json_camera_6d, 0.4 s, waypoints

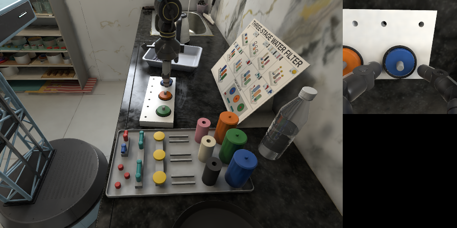R -17 -166 825, -2 70 71, 8 -71 70, 56, tips 0 -41 176, 30 125 157, 0 38 178, -30 125 157. Base. Camera 516, 3 -72 -69
{"arm": {"position": [-0.017, -0.166, 0.825], "rotation": [-0.996, -0.073, 0.047, 0.085, -0.707, 0.702], "gripper": 0.056, "thumb": [0.000, -0.041, 0.176], "index": [0.030, 0.125, 0.157], "middle": [0.000, 0.038, 0.178], "ring": [-0.030, 0.125, 0.157]}, "base": [0.000, 0.000, 0.000]}

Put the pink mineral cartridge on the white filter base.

{"arm": {"position": [-0.018, -0.174, 0.817], "rotation": [-0.879, -0.344, 0.330, 0.476, -0.619, 0.624], "gripper": 0.015, "thumb": [0.000, -0.025, 0.174], "index": [0.030, 0.122, 0.160], "middle": [0.000, 0.019, 0.175], "ring": [-0.030, 0.122, 0.160]}, "base": [0.000, 0.000, 0.000]}
